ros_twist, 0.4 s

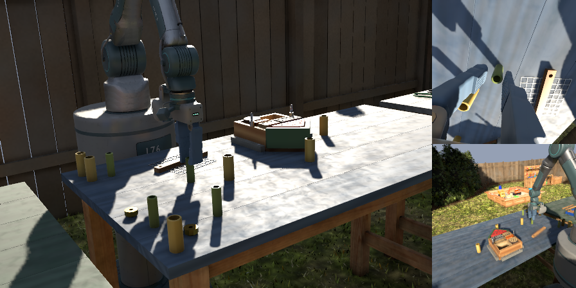R 481 -145 822, 0 0 -100, -98 21 0, 33. Base. Camera 1367 -916 1191, -68 68 -28, 71 70 -5

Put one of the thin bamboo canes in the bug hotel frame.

twist: {linear: {x: 0.006, y: -0.002, z: -0.002}, angular: {x: 0.00, y: 0.00, z: 0.00}}
gripper: {position: 0.000}
cmd_vel: {linear: {x: 0.000, y: 0.000}, angular: {z: 0.000}}
